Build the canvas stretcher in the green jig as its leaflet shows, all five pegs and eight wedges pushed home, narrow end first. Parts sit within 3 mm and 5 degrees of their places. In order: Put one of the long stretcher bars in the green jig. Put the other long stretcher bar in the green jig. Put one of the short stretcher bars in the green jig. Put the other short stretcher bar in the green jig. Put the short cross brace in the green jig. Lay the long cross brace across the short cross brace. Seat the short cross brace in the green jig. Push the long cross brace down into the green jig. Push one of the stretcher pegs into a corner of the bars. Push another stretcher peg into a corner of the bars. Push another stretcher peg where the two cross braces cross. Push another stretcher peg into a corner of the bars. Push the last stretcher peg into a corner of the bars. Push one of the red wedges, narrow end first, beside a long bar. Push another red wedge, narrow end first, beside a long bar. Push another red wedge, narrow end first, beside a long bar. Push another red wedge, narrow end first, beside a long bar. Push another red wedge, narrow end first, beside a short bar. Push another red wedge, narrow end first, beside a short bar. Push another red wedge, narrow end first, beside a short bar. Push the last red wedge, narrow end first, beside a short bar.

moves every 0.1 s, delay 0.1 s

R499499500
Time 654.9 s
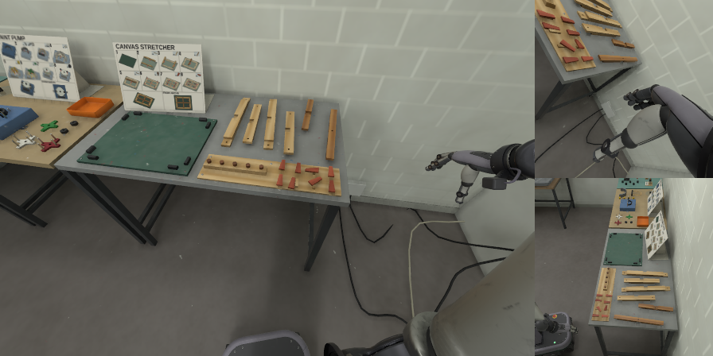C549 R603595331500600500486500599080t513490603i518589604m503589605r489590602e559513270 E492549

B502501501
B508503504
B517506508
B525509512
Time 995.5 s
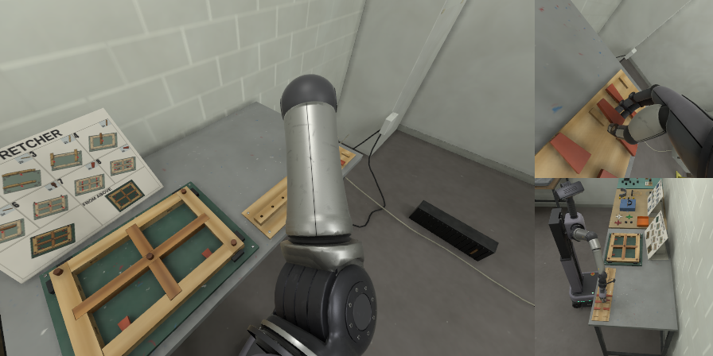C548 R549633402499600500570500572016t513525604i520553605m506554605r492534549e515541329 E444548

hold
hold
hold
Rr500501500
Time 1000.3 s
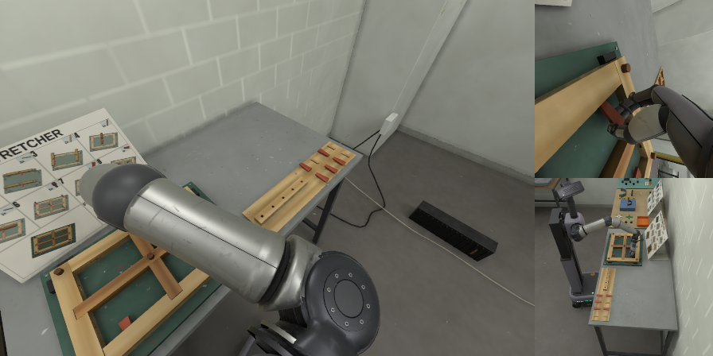C548 R427638339526593475564502577016t513525604i520553605m506554605r492536547e454556294 E444548

R499496500502500502500
R501498499505500505500
R502499498508500508500
R502500497510500510500e503479489
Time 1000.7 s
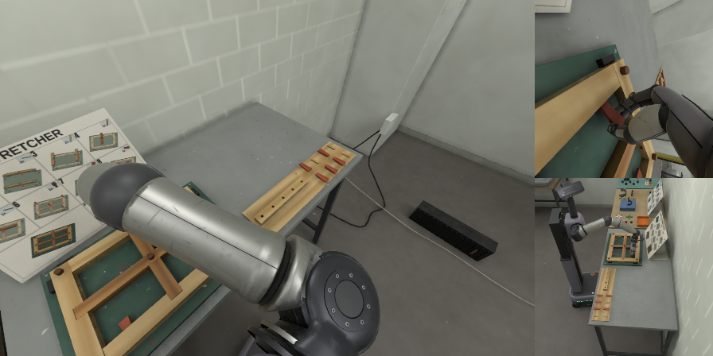C548 R427638339522595479564502577016t513525604i520553605m506554605r492536547e454554292 E444548

R503501497510500511500
R502502497510500511500e505481494
R502503498510500510500e505484496
R500503498510500510500
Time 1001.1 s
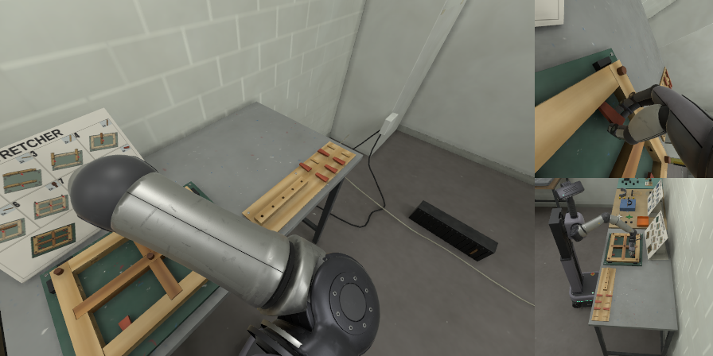C548 R427639339511599490564501577016t513525604i520553605m506554605r492536547e455548290 E444548

R499504499509500510500e502491495
R498504500508500509500e501494495
R498503501507500508500e501496498
hold
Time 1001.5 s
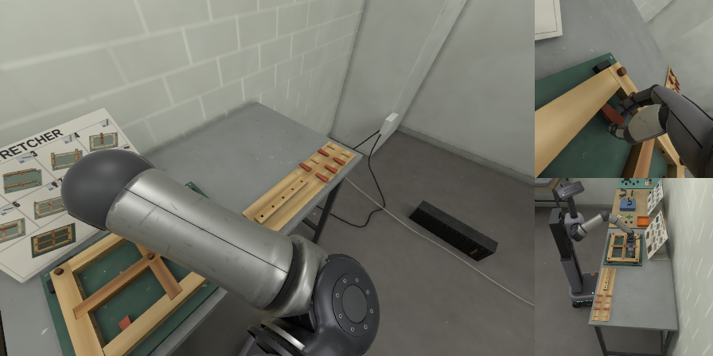C548 R426640340502600498564500577016t513525604i520553605m506554605r492536547e456546288 E444548

hold
R500500499
hold
hold
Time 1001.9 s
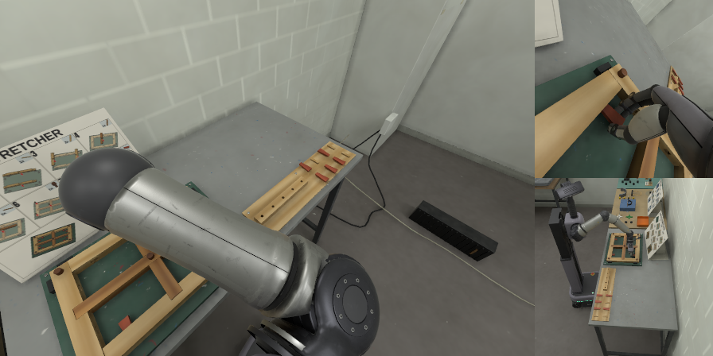C548 R426640340498600501564500577016t513525604i520553605m506554605r492536547e456545288 E444548

hold
hold
R501500499
hold
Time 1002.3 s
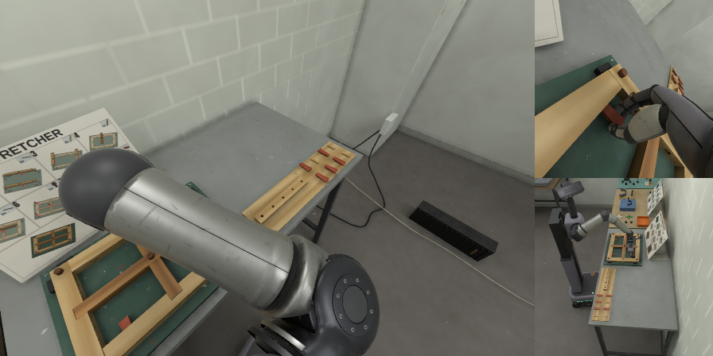C548 R426640340498600501564500577016t513525604i520553605m506554605r492536547e456545288 E444548

hold
hold
R500500501501502501500
R498500503502503502500e500502504
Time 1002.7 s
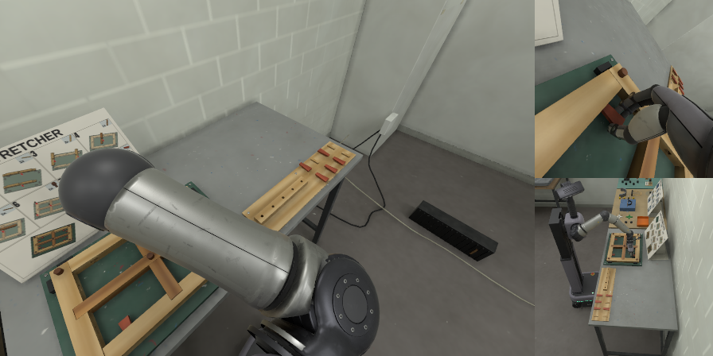C548 R426641340498600502564500577016t513525604i520553605m506554605r492536547e456545288 E444548

R496500504502502502500
R495500505502500502500e502502508
R494500505501498501500
R495499506501497501500
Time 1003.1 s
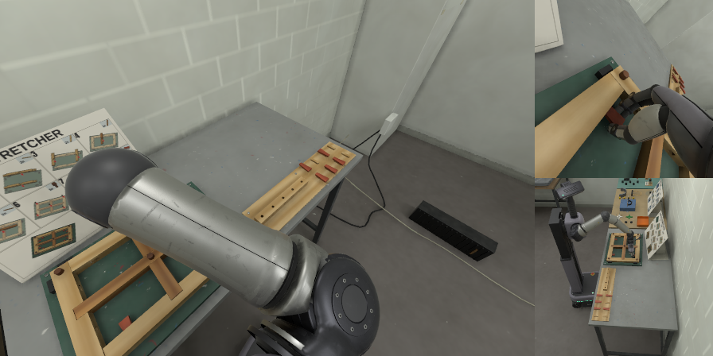C548 R424641342496600503565500576016t513525604i520553605m506554605r492536547e456546290 E444548

hold
R498499502
hold
hold
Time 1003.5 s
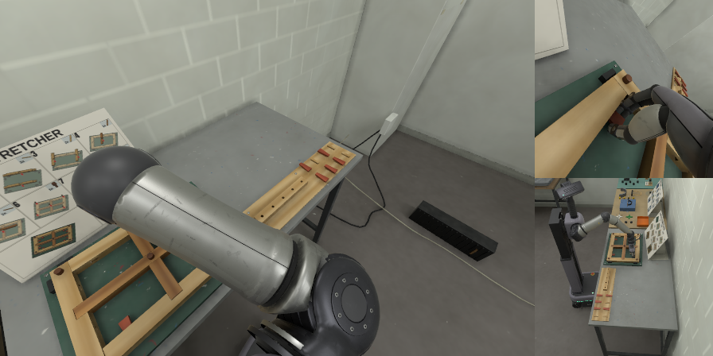C548 R423641343496600504564500577016t512525604i519553605m506554605r492536547e456547291 E444548

hold
Rt501506498i500497499m499497499
Rt500502500i500499500m500499500
Rt500499500i500501500m500501500
Rt500498500i500503500m501502500
Rt500497500i500504500m500504500
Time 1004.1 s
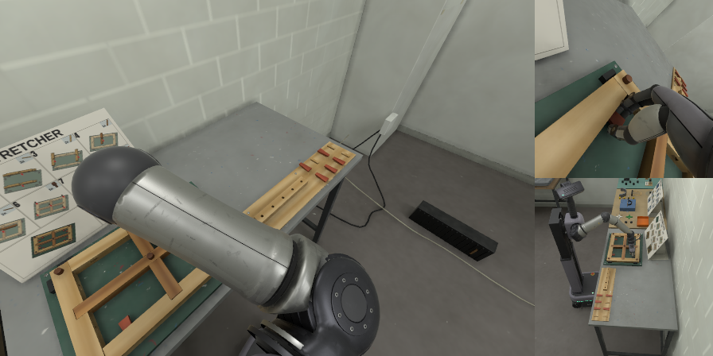C548 R423641343496600504564500577018t512523605i519553605m505554605r492536547e456547291 E444548

Rt500496500i500505500m500505500
Rt500496500i501508500m500505500r500499504
Ri501508500r500498505
Ri501507500m500502500r500498505
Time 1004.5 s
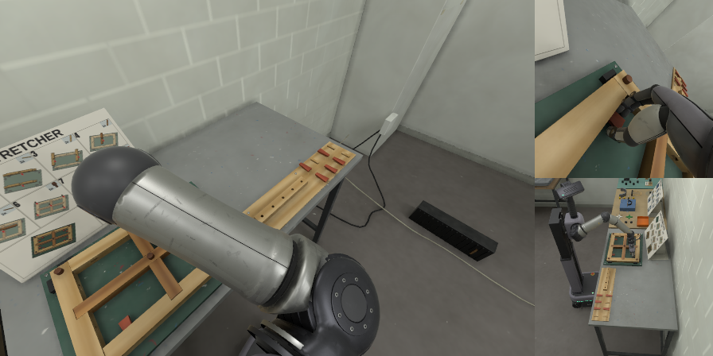C548 R423641343496600504564500577027t512519605i519559605m506560605r492535549e456547291 E444548

Rr500499504
R500499500i501504501r500500503
R501495499
R501489498i502502501
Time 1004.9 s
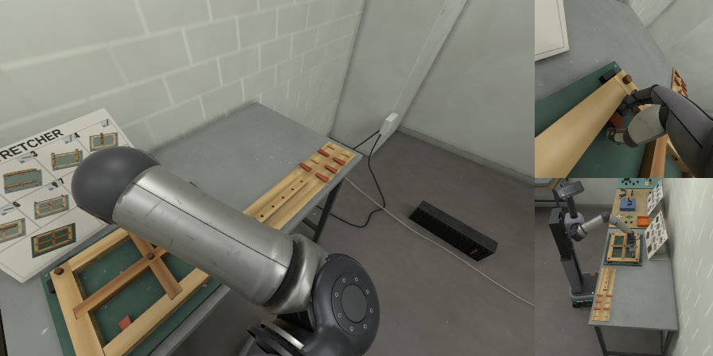C548 R423641343496600504564500577031t512518604i519563605m506561605r492534554e456546291 E444548

R502480498i501500500r500500501
R501472498i501499500
R501470498i500498500
R501473498i500498500
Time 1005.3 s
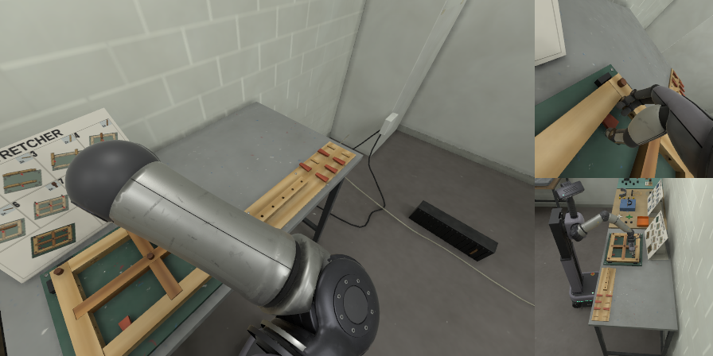C548 R424636343495600504563500577032t512518604i521564606m506561605r492534555e458543290 E444548

R501481499i499498500
hold
hold
hold
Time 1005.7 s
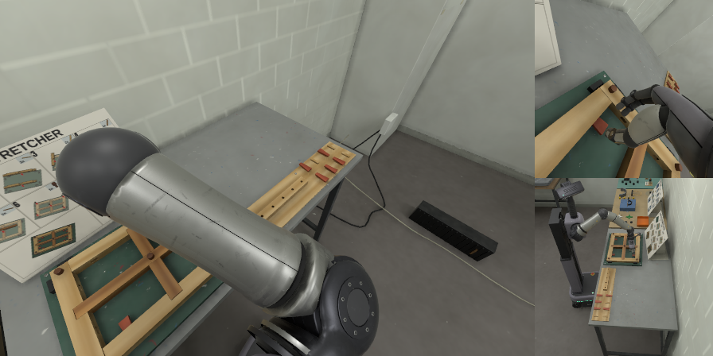C548 R424629343495600504563500577031t512518604i520562606m506561605r492534555e460539289 E444548

hold
R504499500
R511498502i500499500
R524498507
R539499512499501500500e514484507
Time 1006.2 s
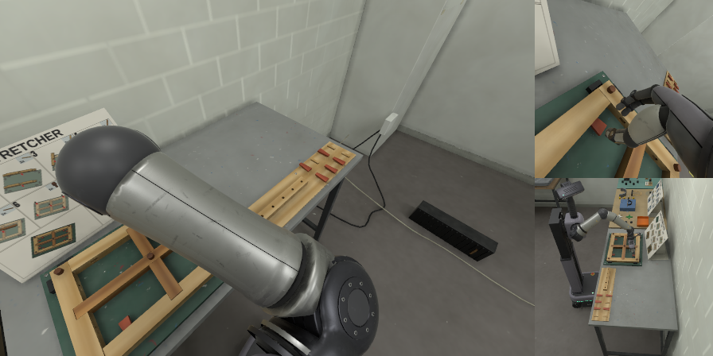C548 R426629343496600504563500577031t512518604i520561606m506561605r492534555e461537289 E444548

R555499518499501499500e519480510
R567499523e523478512
R575499524499501499500e524479512
R578499525e524481512
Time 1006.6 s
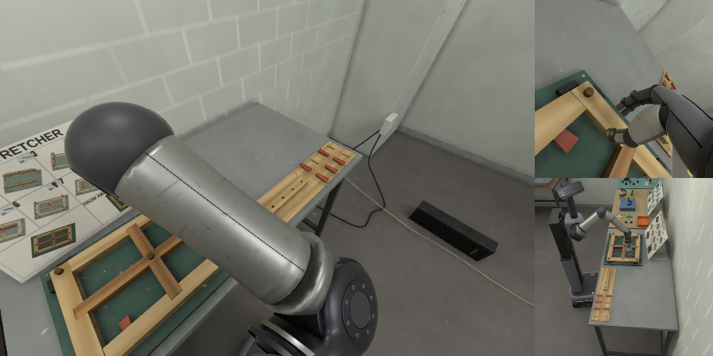C548 R439629348496600503564500577030t512518604i520561606m506561605r492534555e465532291 E444548

R580499525499502499500e523484513
R580499525e522488515
R580499525500502499500e521491516
R579500525
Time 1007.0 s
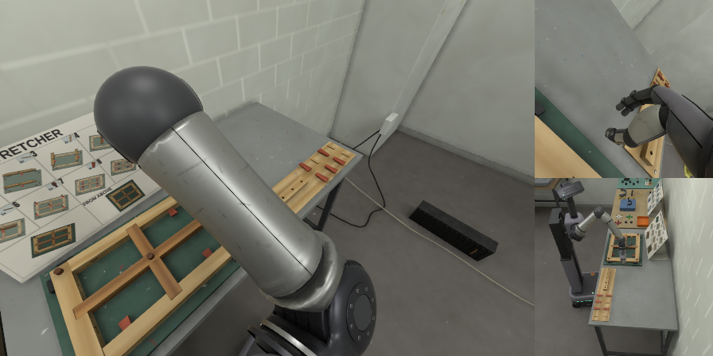C548 R464629357497600502565500576030t512518604i520561606m506561605r492534555e473527295 E444548

R579499525500502499500
R579499525
R579499525499501499500
R580499525499501499500
